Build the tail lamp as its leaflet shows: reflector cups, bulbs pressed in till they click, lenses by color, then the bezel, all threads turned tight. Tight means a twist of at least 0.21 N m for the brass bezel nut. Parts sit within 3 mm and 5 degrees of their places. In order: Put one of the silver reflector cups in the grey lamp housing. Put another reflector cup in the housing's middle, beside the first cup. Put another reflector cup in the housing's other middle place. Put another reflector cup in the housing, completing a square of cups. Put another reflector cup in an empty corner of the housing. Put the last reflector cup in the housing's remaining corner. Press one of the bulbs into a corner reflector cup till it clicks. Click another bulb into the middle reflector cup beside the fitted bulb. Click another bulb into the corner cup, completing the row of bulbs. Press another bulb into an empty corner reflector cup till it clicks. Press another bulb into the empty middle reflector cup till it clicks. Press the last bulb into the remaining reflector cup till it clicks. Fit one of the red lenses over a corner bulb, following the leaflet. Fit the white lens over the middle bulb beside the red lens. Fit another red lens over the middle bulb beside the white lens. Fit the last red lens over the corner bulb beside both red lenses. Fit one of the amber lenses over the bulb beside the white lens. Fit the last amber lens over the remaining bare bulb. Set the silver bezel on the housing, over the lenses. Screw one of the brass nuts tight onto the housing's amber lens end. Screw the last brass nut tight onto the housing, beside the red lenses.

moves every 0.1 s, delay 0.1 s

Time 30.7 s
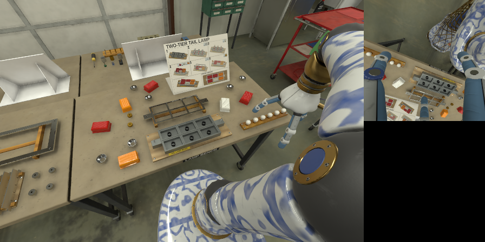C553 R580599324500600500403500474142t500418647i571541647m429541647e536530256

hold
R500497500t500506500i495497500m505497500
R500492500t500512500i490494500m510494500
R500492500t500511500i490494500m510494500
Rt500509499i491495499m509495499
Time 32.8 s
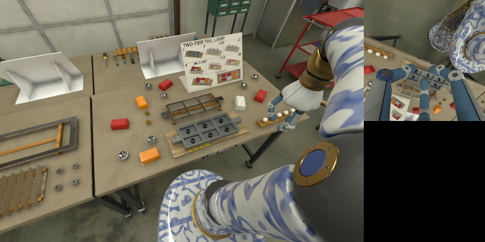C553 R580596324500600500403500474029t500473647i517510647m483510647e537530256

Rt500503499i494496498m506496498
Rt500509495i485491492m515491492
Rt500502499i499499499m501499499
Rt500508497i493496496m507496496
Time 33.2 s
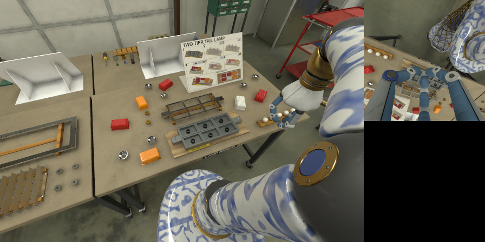C553 R580596324500600500403500474006t500484644i507504643m493504643e536530256

Rt500512495i488494492m512494492
Rt500515493i483491488m517491488
Rt500495504i508506504m492506504
Ri509506505m491506505
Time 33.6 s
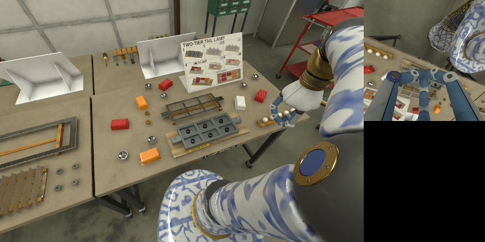C553 R580596324500600500403500474000t500491642i506502642m494502642e536530256

hold
R499500501
R497501505499502498500i501501500m499501500
R494502511498504496500
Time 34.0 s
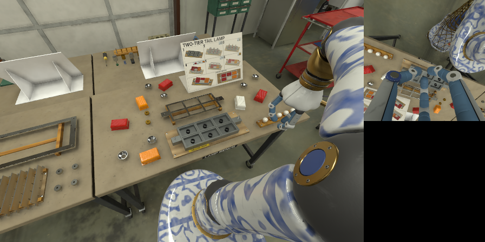C553 R580596325500600500403500475016t500485646i514508647m486508647e536530256

R490504517496505494500
R485507521496507493500e493497520
R481510526496509491500e491497524
R476514531496510490500e492498528
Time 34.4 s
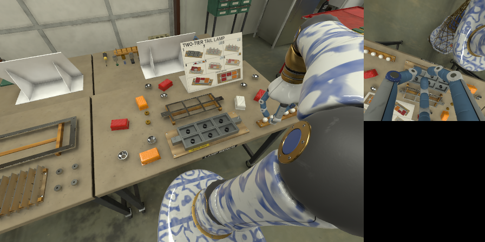C553 R575599332509599494402508483016t500484647i514508646m486508646e534529261

R471519535497510489500e493499532
R465525536498511489500
R459531536500512490500
R453535535502511491500
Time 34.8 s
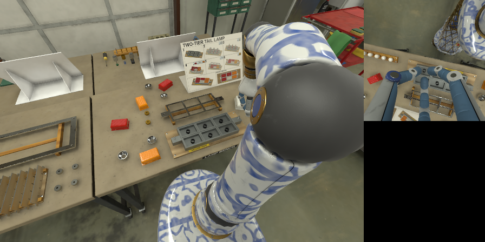C553 R563608346524596486403524498016t500484647i514508646m486508646e531529275

R447539531503511493500e499507538
R441542527505511495500e503509538
R436543521507512499500e506510537
R430541515507512502500e506512536
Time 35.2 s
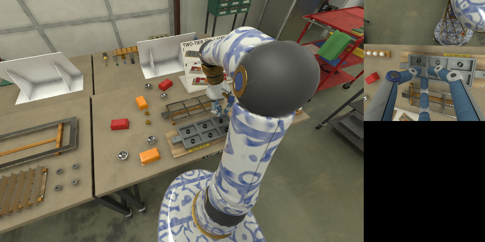C553 R540624359531594486407533515016t500484647i514508646m486508646e530532292

R428536508507512505500e508513533
R427531502507513508500e511514530
R429523496507513511500e513513526
R432514492506514513500e514513523
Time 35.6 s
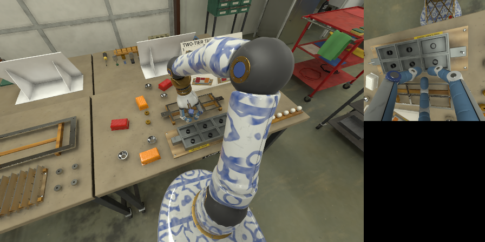C553 R510639362523597490410525534016t500484647i514508646m486508646e533537307

R436506490505514514500e515513520
R442499489503513515500e516512517
R449494488502512515500e516511514
R458490489501511513500e514510511
